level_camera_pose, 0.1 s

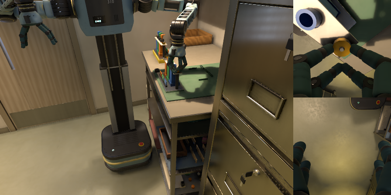R -515 193 857, 0 100 0, 97 0 22, 112, tips 19 -66 131, 19 66 131, -19 66 131, -19 -66 131. L 137 396 918, -5 100 -7, 80 0 -60, 21, tips 19 18 130, 19 -19 130, -19 -4 130, -19 5 130. Base. Camera 1402, -3 52 85, 100 6 0
R371548464500600500597500522112t500500500i500500500m500500500r500500500 L534599480495600493580500440021t500500500i500500500m500500500r500500500 B500500500

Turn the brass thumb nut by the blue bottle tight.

L533599480494600494560499420006t500468482i500547465m500540461r500460461
